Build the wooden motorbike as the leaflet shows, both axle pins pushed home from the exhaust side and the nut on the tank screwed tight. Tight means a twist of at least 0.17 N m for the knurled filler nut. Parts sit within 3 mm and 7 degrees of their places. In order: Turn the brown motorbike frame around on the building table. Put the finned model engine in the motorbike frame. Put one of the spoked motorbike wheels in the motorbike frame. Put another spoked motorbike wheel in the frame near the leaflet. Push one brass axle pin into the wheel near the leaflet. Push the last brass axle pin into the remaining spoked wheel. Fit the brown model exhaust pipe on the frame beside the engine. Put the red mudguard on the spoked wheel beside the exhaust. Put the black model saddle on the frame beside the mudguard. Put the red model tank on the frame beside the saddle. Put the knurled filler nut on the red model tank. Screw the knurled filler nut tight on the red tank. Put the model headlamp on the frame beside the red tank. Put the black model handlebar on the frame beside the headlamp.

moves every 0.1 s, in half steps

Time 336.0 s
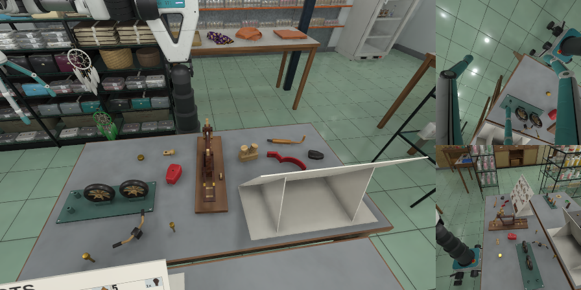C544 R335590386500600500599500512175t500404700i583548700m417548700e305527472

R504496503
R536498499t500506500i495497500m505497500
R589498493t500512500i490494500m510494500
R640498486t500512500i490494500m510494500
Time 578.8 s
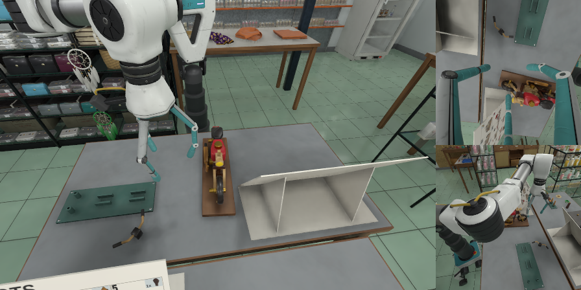C544 R466586321501600500523500597095t500446699i547527700m454527700e395521380

R382576425499526503500e465530507
R393594433498524501500
R407616441498520501500
R421628450498516501500
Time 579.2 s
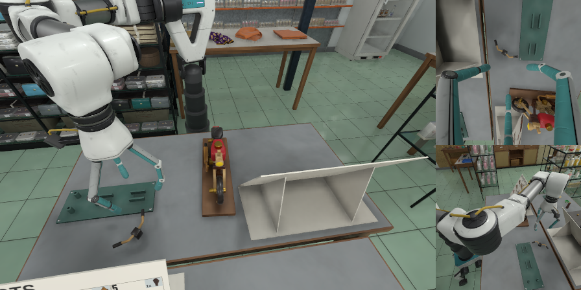C544 R447600308500600501537499593095t500446699i547527700m454527700e390526381

R438636461498512501500
R453636471
R471620484e513550500
R485598492497502499500e518538495
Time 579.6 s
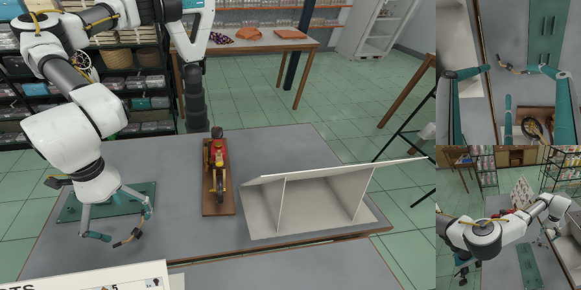C544 R439621303500600501541499591095t500446699i547527700m454527700e391536381

R493560499e513524495
R497528504
hold
R500498504498500501500
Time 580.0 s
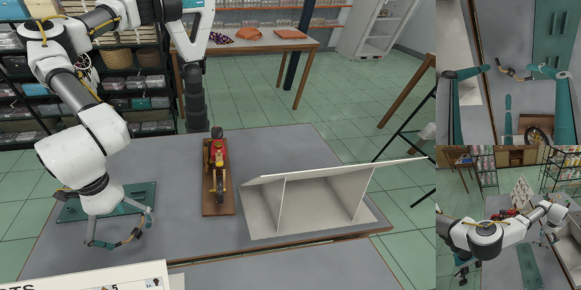C544 R437631302500600500542500591095t500446699i547527700m454527700e391539381

hold
hold
R504524503
R505548504
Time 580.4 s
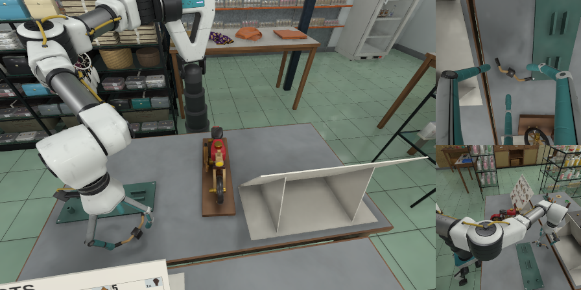C544 R437632302500600500542500591095t500446699i547527700m454527700e392539381

R505564504
R502558504
R502544504
R500532504
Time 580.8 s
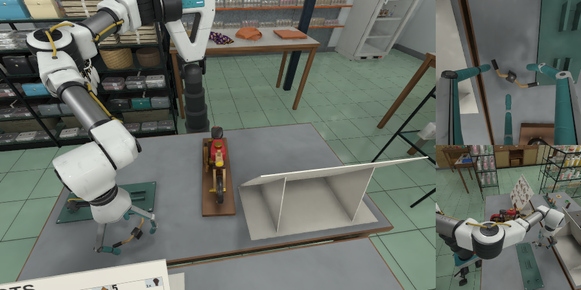C544 R438641302500600500542500591095t500446699i547527700m454527700e394544380

R502518504
R502508504
hold
hold
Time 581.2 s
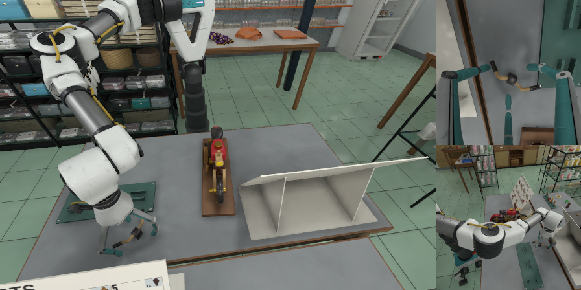C544 R438645302500600500542500591095t500446699i547527700m454527700e395545380

hold
Ri483490500m517490500
R499496503i486492501m515492501
Ri486492501m514492501
Ri487493500m513492500
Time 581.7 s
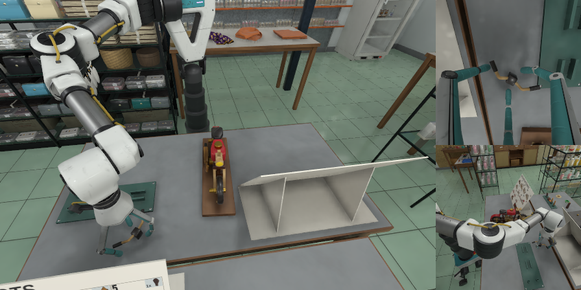C544 R438645302500600500542500591072t500446699i533519701m469518701e395545380

Ri487492500m513492499
Ri487492499m514492499
Ri488493499m511494499
hold
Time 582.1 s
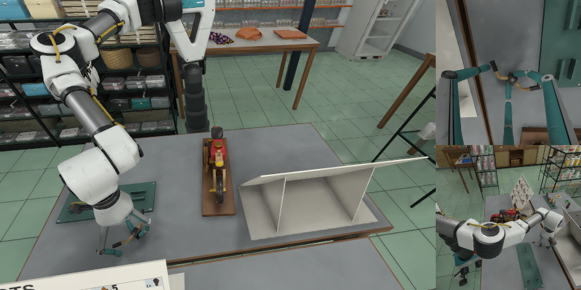C544 R438645302500600500542500591050t500446699i518510700m484509700e395545380

Ri492496499m506497499
Ri488495498m510497498
Ri484494496m513496496
Ri481495494m517497495
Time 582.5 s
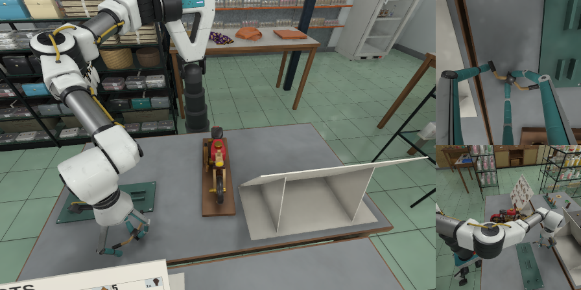C544 R438645302500600500542500591045t500446699i515506701m484506701e395545380

Ri479497493m520497494
Ri479499493m523499493
R502486504
R503466505
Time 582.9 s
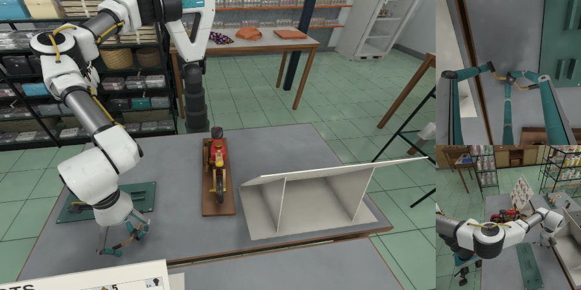C544 R438645302500600500542500591044t500446699i514506701m485507701e395545380

R507436508
R514408513500502500500e487460498
R525386521500508500500e484450500
R540368533500514500500e486444499
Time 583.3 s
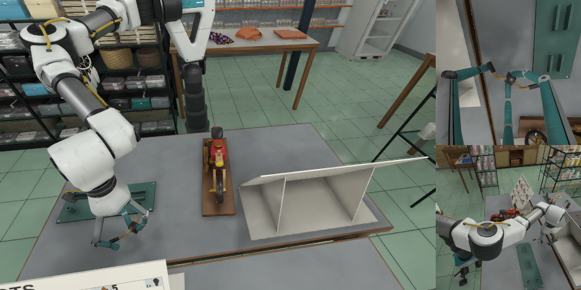C544 R439635303500600500542500591045t500446699i514506701m485507701e392539381

R555362543500524500500e486444503
R571362555500532500500
R584374566503542501500
R595386574503550501500
